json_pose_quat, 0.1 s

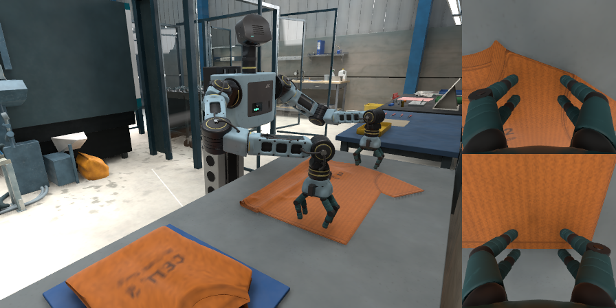R 515 -294 39, 0 0 -100, 100 0 0, 63, tips 18 -40 131, 19 40 131, -19 40 131, -19 -40 131. L 515 304 38, 0 0 -100, 100 0 0, 63, tips 18 40 131, 19 -39 131, -19 -40 131, -19 39 131. Base. Camera 794 -1022 486, -61 73 -31, 77 64 -2
{"right": {"position": [0.515, -0.294, 0.039], "rotation": [0.001, -0.707, -0.707, 0.002], "gripper": 0.063, "thumb": [0.018, -0.040, 0.131], "index": [0.019, 0.040, 0.131], "middle": [-0.019, 0.040, 0.131], "ring": [-0.019, -0.040, 0.131]}, "left": {"position": [0.515, 0.304, 0.038], "rotation": [0.001, 0.707, 0.707, -0.001], "gripper": 0.063, "thumb": [0.018, 0.040, 0.131], "index": [0.019, -0.039, 0.131], "middle": [-0.019, -0.040, 0.131], "ring": [-0.019, 0.039, 0.131]}, "base": [0.000, 0.000, 0.000]}

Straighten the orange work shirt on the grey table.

{"right": {"position": [0.515, -0.293, 0.036], "thumb": [0.018, -0.039, 0.131], "index": [0.019, 0.039, 0.131], "middle": [-0.019, 0.039, 0.131], "ring": [-0.019, -0.039, 0.131]}, "left": {"position": [0.515, 0.303, 0.035], "thumb": [0.018, 0.039, 0.131], "middle": [-0.019, -0.039, 0.131]}}
